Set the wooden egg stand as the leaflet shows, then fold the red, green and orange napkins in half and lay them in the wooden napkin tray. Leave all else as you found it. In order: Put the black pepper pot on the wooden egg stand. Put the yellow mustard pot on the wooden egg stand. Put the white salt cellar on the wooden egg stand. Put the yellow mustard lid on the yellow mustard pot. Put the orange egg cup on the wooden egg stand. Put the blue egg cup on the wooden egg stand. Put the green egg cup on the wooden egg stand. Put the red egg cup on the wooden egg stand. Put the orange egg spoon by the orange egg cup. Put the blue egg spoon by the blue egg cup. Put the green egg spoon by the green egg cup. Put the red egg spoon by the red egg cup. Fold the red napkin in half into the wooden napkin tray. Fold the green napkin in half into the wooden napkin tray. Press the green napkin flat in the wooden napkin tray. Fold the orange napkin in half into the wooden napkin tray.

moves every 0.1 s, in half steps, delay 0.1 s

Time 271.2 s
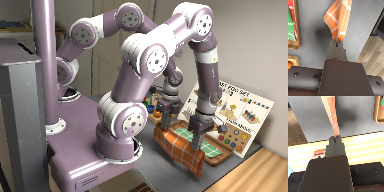C524 R565628431500600500577500564002e534514409 L539629463500600500423500436002e491522459

hold
hold
L496498500
hold
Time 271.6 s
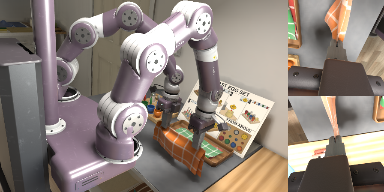C524 R565627431500600500577500564002e533514409 L539628463500600500423500436002e491521459

hold
hold
hold
hold
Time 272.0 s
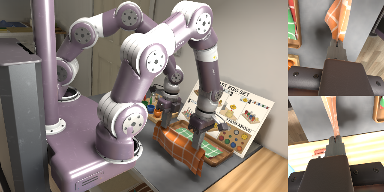C524 R565627431500600500577500564002e533514409 L539627463500600500423500436002e491521459

hold
hold
hold
hold
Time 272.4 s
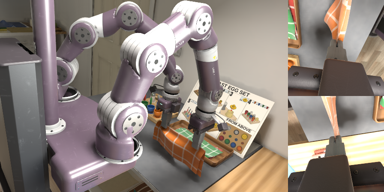C524 R565627431500600500577500564002e533514409 L539628463500600500423500436002e491521459

hold
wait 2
R505494512502500498500 L505494510502500498500
R512488525504500496500 L512488523504500496500
R519482540505500492500 L519482540505500492500
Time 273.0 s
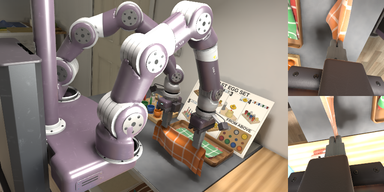C524 R566627433501600501577499564002e533514409 L540627464501600501423501436002e491521460

R526478552507500489500 L524478552509500489500
R529480558509500489500 L529478558509500489500
R531484560511500489500 L531482560509500489500
R531488558509500489500 L533488559511500489500
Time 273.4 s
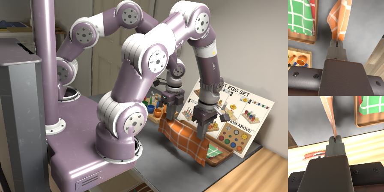C524 R572623444508599506576490564002e532514412 L546623475507600506423509436002e490520463

R533492559509500489500 L533492559511500489500
R533494559509500489500 L533496559509500489500
R533496559509500489500 L533496559509500489500
R537496557511500489500 L535496557511500487500
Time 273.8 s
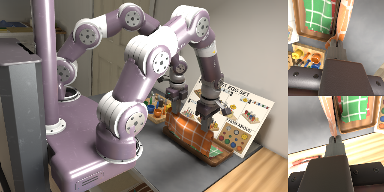C524 R580621457515598512575481563002e534517416 L554622488515598512424519437002e492522468

R541498555511500487500 L541496555511500487500
R544498550511500487500 L544500550511500487500
R548500548511500487500 L550500548511500485500
R552500546513500485500 L552500546511500485500
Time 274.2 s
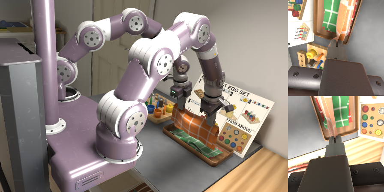C524 R589621469523595519573470561002e537522421 L563621500523595519427530439002e494527472

R554500544513500485500 L552500544513500487500
R554500544511500485500 L552500542513500485500
R552500542511500485500 L554500542511500485500
R552500544513500485500 L552500544511500485500
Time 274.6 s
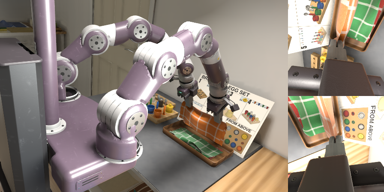C524 R601622479532591527570458558002e541528425 L574622509532591527430542442002e499533475

R554500544513500487500 L552502544511500485500
R552504542511500487500 L552504544511500487500
R550510540509500487500 L550510542511500487500
R545520536507500489500 L545520536509500489500
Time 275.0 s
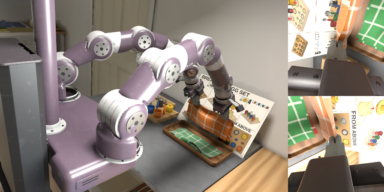C524 R612623488540585534565448555002e545536428 L586623519540586533434552446002e503543479

R537532529507500491500 L537532529507500491500
R521540516 L519540516
R506542503 L504542506
R498532498 L498534500
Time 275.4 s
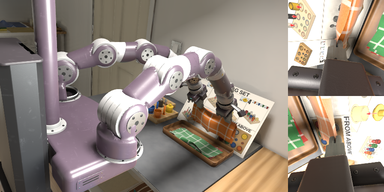C524 R619630494543582537563443553002e550547432 L593630525543582537436557447002e507555481

R498520496 L496522498
R498510498 L496510498
R498502498
hold
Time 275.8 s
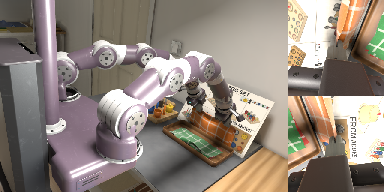C524 R619634494544582537563443553002e551551432 L593635525544582537437557448002e508560482

hold
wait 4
R494500497 L494500495
R487502493 L487502491
R483502487 L481504486
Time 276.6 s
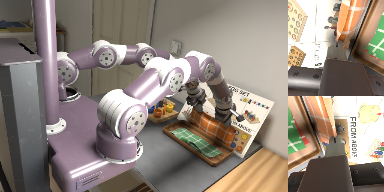C524 R619635494544582537563443553002e550551432 L593635524544582537437557448002e508559482

R476504482 L476504482
R476506480 L474506480
R476508480 L474508480
R476510482 L476510482
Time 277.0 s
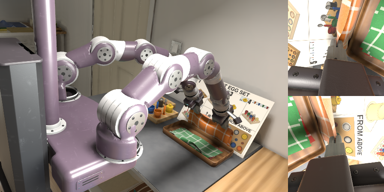C524 R615636491544582537563442553002e549547431 L589636521544582537437557448002e506555480

R476510482 L476510482
R474510482 L476510480
R474510482 L476510480
R476512482 L476512482
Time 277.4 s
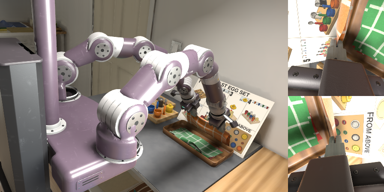C524 R610639487544582537563443553002e547545430 L584639517544582537437557448002e505552478

R479514484498500502500 L477514484498500500500
R477516484 L477516484
R477516484 L479518484498500502500
R479516486498500502500 L479516484
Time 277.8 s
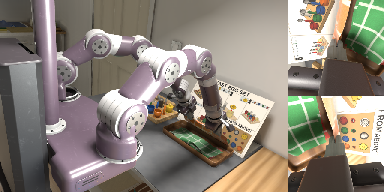C524 R606642483543583537563444553002e546546429 L580642514544582536437557447002e503552477

R479518486 L479518484498500502500
R479520486496500502500 L481520486496500504500
R481520486496500502500 L481522488
R481522486496500504500 L481522488496500504500
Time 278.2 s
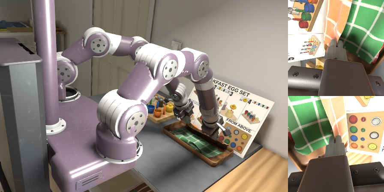C524 R602646480542584536564445554002e543548427 L576647511542584535436554446002e502553475

R483522487496500504500 L481522486496500504500
R483522487496500504500 L481522486496500504500
R481522486495500506500 L481522486495500506500
R476518482493500509500 L479518484493500509500
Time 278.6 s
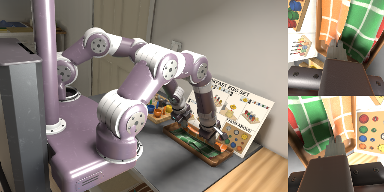C524 R599651477539586533566449555002e543550427 L573652508539586533434551445002e502554475

R476514482491500511500 L476514482491500511500
R476510482491502511500 L476510482491500511500
R479506484493500509500 L481506486493500509500
R483502487494500504500 L483502489
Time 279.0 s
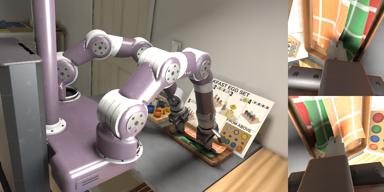C524 R595655474533590528569457558002e546548429 L568655504533590528430543442002e504553475

R489500493496500504500 L487500491496500502500
R494498497 L492500495498500502500
R496498498
hold
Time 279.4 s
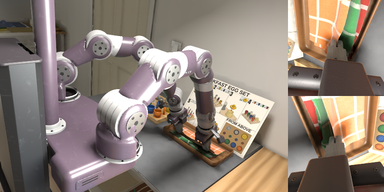C524 R593656472529592525571461559002e547547430 L566656503530592525429539441002e504552475

hold
hold
R498498500500500498512 L498498500500500500512
Re507498507 L498498500
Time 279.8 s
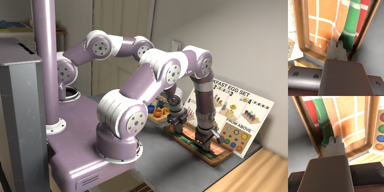C524 R593656472530592525571461559002e547546430 L566656503530592525429539441002e504552475

R498498500500500500500
hold
hold
R494496497 L494496497
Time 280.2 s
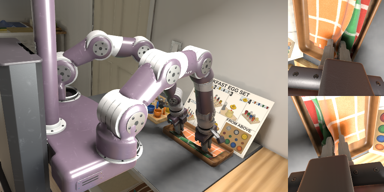C524 R593656472530592525571461559014e547546430 L566656503530592525429539441014e504552475

R489494493 L489494493
R485490489502500498500 L485490489502500498500
R483488487 L481488486
R481486486502500498500 L481486484
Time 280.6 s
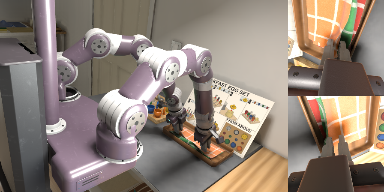C524 R591655470530592526570460559014e546545429 L564655501531592526429540442014e503550474

R479486486 L481486484
R481484488 L483486485
R481482488 L481484488
R478474480496500504500 L475474484496500502500
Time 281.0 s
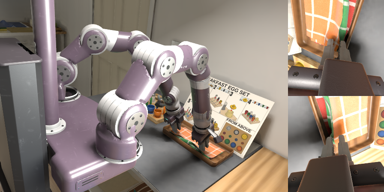C524 R587652467531591527570459559014e542543426 L561652498531591526429541442014e501547472

R476466474493500509500 L468464483493500507500
R475462470491500509500 L466462481493500511500
R475464470491500509500 L466464481493500511500
R478468474493500509500 L471468484493500509500
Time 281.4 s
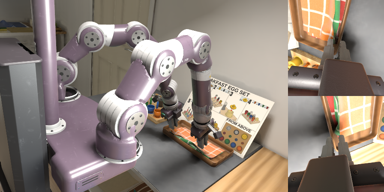C524 R583645462527594522572465560014e541533424 L555645494526594522427534440014e498538471

R482474479495500508500 L477476488495500506500
R489486489 L485486493496500504500
hold
hold
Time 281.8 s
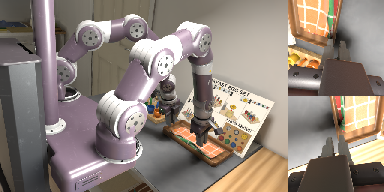C524 R580641458522596520573470561014e540528422 L551641492523595519426530439014e496532471

hold
R491494487498500502506 L482494500498500502507
R482488473494500504521 L464490501496500504521
R470484456493500507500 L442484503495500506500
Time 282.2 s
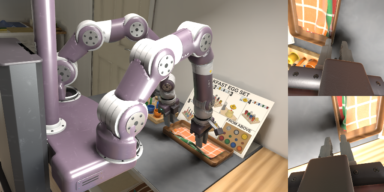C524 R579640456521596518574472562033e540527422 L549641492521596518426528439034e496531471

R461480443491500509515 L424480506491500511515
R459478437491500511500 L416478507491500513500
R459478437491500513515 L414476505491500513515
R458480435491500513500 L414478505491500513500
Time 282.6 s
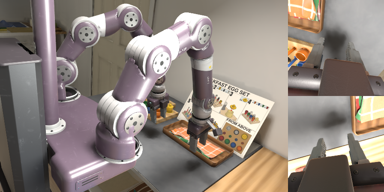C524 R571636444515598513575481563063e537521416 L533637494515598512424519438063e489524474

R459480437489500511514 L416478507491500513514
R458478435489500511500 L414478507489500513500
R459478437489500513510 L416478505489500513511
R463480443491500511500 L426480504491500511500
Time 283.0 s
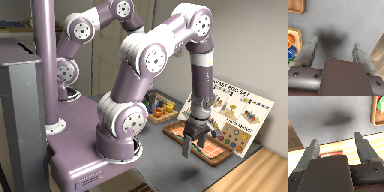C524 R563632431507600506576491564089e533515410 L515632495507600505423508437090e481517477

R470484452493500509505 L436484503493500511504
R477488466495500506500 L454488502
R484492477494500504500 L468492503497498506500
R491496487 L482496502
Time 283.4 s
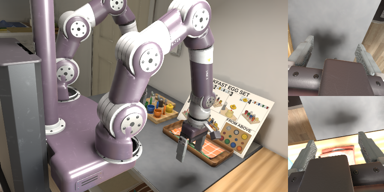C524 R557629422501600501576498564094e530511404 L504629496501600501423502437094e474512478

R496498494498500502500 L494498501500500502500
hold
L498498498
hold
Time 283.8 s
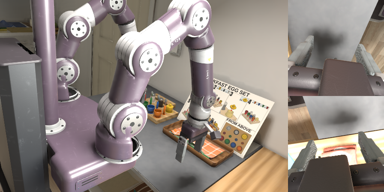C524 R557629421500600500577500564094e530511404 L502629496500600500423500436094e473512478

hold
hold
hold
hold
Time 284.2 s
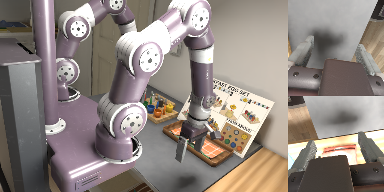C524 R557629421500600500577500564094e530511404 L502629496500600500423500436094e473512478

hold
hold
hold
hold
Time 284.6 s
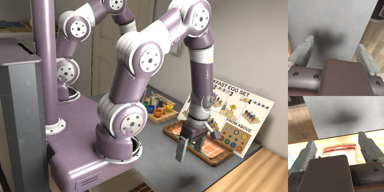C524 R557629421500600500577500564094e530511404 L502629496500600500423500436094e473512478

done
